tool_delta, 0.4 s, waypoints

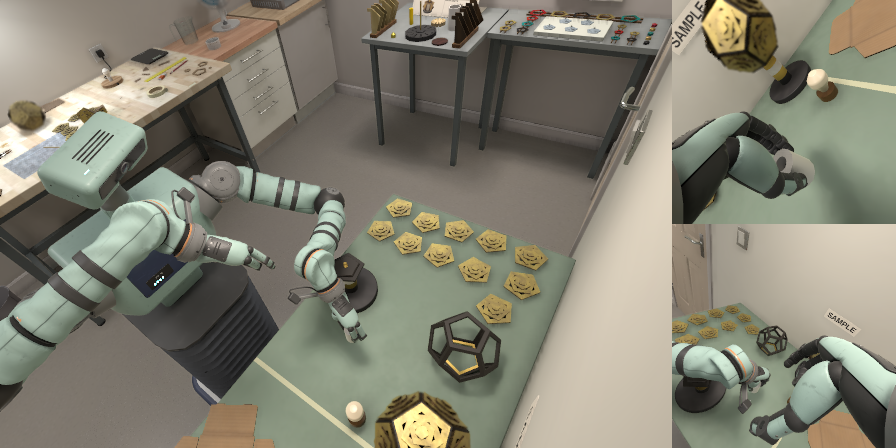R -247 533 424, 9 92 37, 93 6 -37, 47, tips 13 -1 103, 13 80 104, 5 37 62. L -101 834 415, 0 100 0, -66 0 75, 26, tips 13 -19 105, 17 -57 105, 4 -59 105. Base. Camera 927, -12 73 68, 99 16 0

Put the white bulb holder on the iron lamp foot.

R502517565501505497501t500500500i500501500m500500501 L456530459500500484485t502485496i500508498m500506498 B500500500
